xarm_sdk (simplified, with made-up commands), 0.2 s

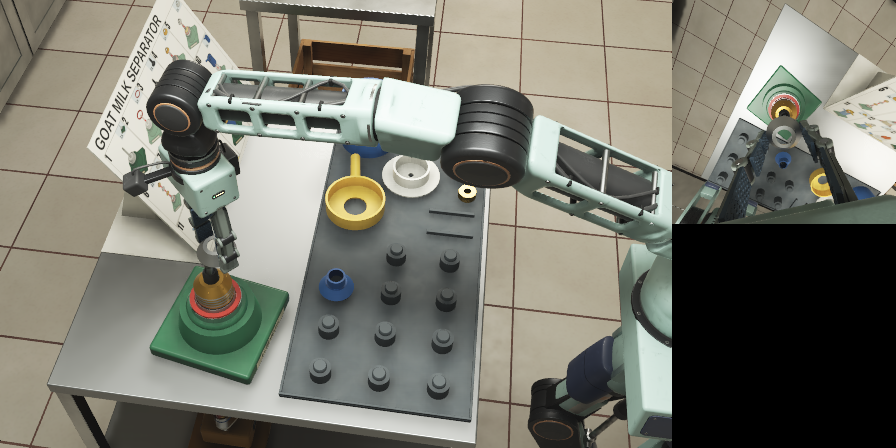R 689 13 1076, -1 -1 -100, 71 -70 0, 55. Base. Camera 391 712 2028, 11 -62 -78, -99 -16 -2
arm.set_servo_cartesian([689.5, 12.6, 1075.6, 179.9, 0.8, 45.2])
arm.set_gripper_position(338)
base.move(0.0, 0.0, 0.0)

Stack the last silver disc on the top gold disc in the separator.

arm.set_servo_cartesian([702.7, 19.2, 1073.4, 179.8, 0.1, 45.2])
arm.set_gripper_position(310)
base.move(-0.2, -0.1, 0.0)
